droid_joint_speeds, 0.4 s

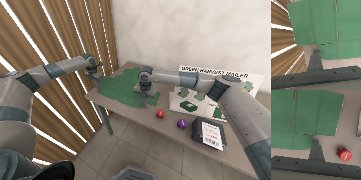R joints 85 9 -90 97 -95 92 -79, 545 49 12, -1 -4 -100, -22 -97 4, 0. L joints 82 58 -84 87 83 -90 15, 640 465 12, 1 4 -100, -23 -97 -4, 0. Torso joints 598. Base. Head 13 42. Camera 137 21 529, 72 17 -67, 23 -97 0

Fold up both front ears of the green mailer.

[0.00, -0.01, 0.00, 0.12, 0.00, 0.01, 0.13, 1.00, -0.02, 0.11, 0.01, 0.17, 0.00, 0.00, 0.06, 1.00, 0.001, 0.000, 0.000, -0.002, 0.00, 0.00]
